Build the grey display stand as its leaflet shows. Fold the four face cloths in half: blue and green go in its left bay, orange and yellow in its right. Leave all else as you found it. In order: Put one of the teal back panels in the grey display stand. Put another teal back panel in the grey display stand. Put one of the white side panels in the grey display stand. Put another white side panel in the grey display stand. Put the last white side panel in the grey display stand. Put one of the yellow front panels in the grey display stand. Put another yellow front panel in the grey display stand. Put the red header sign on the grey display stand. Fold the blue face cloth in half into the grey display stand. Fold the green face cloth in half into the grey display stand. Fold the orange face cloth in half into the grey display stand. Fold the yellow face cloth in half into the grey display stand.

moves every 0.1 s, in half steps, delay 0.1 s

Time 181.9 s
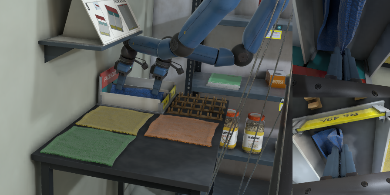C517 R517628683482598509474504404007e607575671 L475628694480597514475508404007e539560626

R493536466509498496500 L490534469513500494500
R494534468512500497500 L492532473514500496500
R496526473510500498500 L494524478512502497500
R498516481505500498500 L496516486507502497500
R499508489504500498500 L498506495504500498500
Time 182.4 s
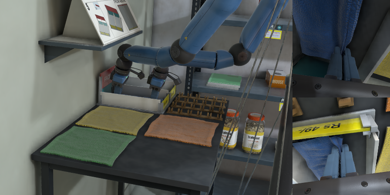C517 R515637675485597517474513404007e604574667 L473637686484596524475520405007e539565618

hold
L500500500
hold
R504500498500498500519 L500500500502500499519
hold
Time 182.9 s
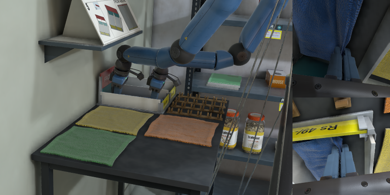C517 R515638675485597518475514404007e603574666 L473637686485596524475520405007e539565617

R502500499
hold
hold
hold
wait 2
R498492495499500503500 L498492496497500503500
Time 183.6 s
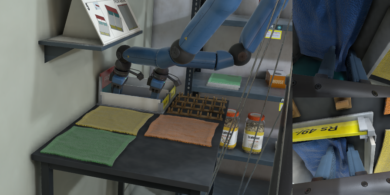C517 R515638674485597518475514404026e604574666 L473637686485596525475521405026e539565617

R498482492494500507500 L498482492494500505500
R498468492491500513500 L500468491488500508500
R503456497489498518532 L502456495484498514532
R509450500489498518500 L509448500484496518500
R520448504492498517500 L519448502485496520500
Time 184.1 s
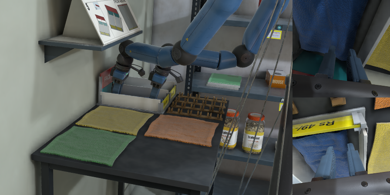C517 R515631673476596512475505403026e609576667 L473631684479596517475512404026e541566617

R536454508497492512500 L533454496489492518500
R552464509502486508500 L549464486494486511500
R559476504502480504500 L554476473500480504500
R557486500500474500500 L551486463501474497500
R550494499501474497500 L545494459501474493500
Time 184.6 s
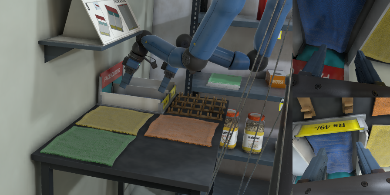C517 R526620675465594505485500401058e625580668 L483620682465594506485501401058e551572614

R542498501502474495500 L539498460502474490500
R536500501501474493500 L535500462502474490500
R533500500503474492500 L533500463503474492500
R529500500504474494500 L533500461505474491500
R526500499504476494500 L532500459505476491500
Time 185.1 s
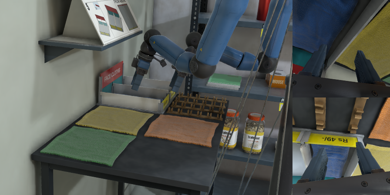C517 R538619675469595498511502401058e633581668 L494619671471596501510504401058e558576607

R524500495505476491500 L532502459505476491500
R521500493507476490500 L531502457507476490500
R518502492509476491500 L528502456507476490500
R516504491509476491500 L527504457509476491500
R513504490509476491500 L526504455509476491500
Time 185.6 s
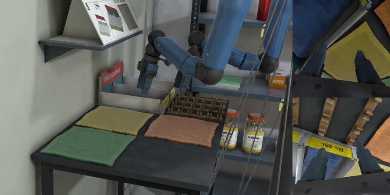C517 R544619674476597497534506406058e635582668 L503619659480598501534508406058e563579598

R509504487511476491500 L525504453509478491500
R507504486513478490500 L523506454510478493500
R502506486514480492500 L521506455510478493500
R498506486516480493500 L518506457512478492500
R497506484516480493500 L516508458513480494500
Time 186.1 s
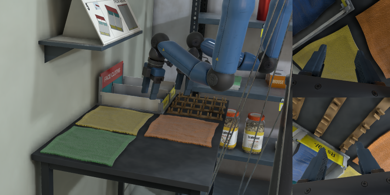C517 R546621670485599504554512417058e633581668 L510620647486599507554513417058e571581586

R495506485513484494500 L512508464509484496500
R495504489509490496500 L506504475507490497500
R498502495505494498500 L503502488504494498500
hold
hold
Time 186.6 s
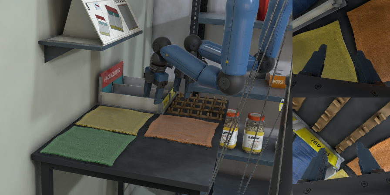C517 R545622667489598514565518426058e630581666 L513622638489598514565518426058e578582580

hold
hold
hold
R501500502
hold
hold
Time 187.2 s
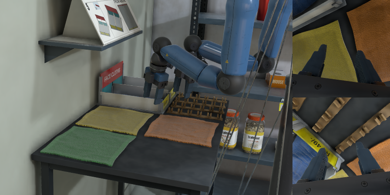C517 R545622667489598513565518426058e630581667 L513622638488598513565518426058e578582580

hold
B500501503
B500505513
B500511526
R498498496 B499518539
B499523551
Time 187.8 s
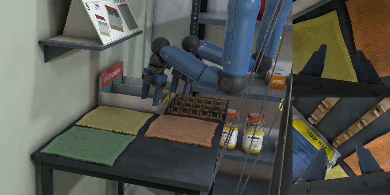C517 R541622661488598512569518430058e626581665 L510622630487598512569518430058e578582576

B498527561
B498529567
B498530570
B498531572
B497530572
